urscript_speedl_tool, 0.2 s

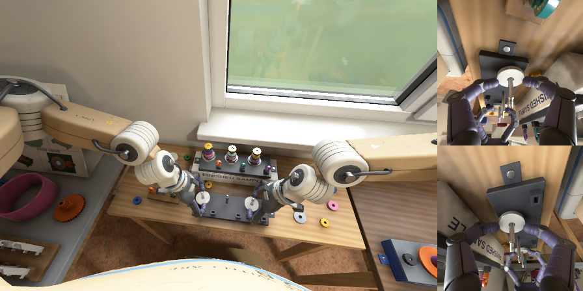R 103 556 197, -38 91 15, -39 0 -92, 38, tips 0 -25 130, 0 29 131. L -46 558 213, 40 91 5, -12 0 99, 38, tips 0 28 131, 0 -26 131. Base. Camera 584, 0 79 61, 100 0 0

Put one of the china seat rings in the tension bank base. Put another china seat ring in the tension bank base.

speedl(in_tool([0.014, 0.000, 0.029, 0.00, 0.00, 0.00]), a=5) # right
rq_move(208) # right
set_thumb([0.000, 0.020, -0.010]) # right
set_index([0.000, -0.027, -0.020]) # right
speedl(in_tool([0.013, 0.000, 0.029, 0.00, 0.00, 0.00]), a=5) # left
rq_move(209) # left
set_thumb([0.000, 0.000, 0.000]) # left
set_index([0.000, 0.000, 0.000]) # left
set_base([0.000, 0.000, 0.00])
